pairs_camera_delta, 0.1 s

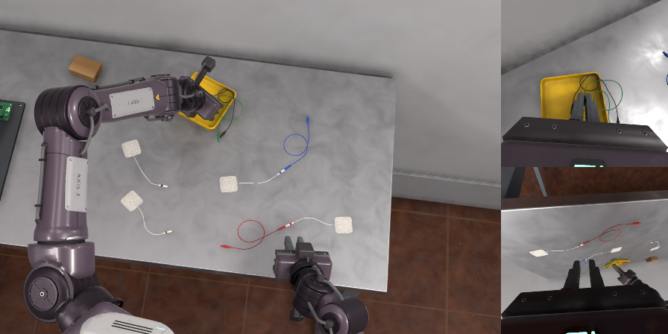R 94 163 1616, -12 -39 91, -99 -6 -16, 16. L -92 -160 1813, 32 -3 95, 74 63 -23, 4. Camera 1634, 4 -39 -92

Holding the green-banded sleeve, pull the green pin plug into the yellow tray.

R: position x=+0 y=+0 z=+0 | L: position x=+0 y=+2 z=+4 rotation rx=-0.1 ry=+0.0 rz=+0.0 grip=+12
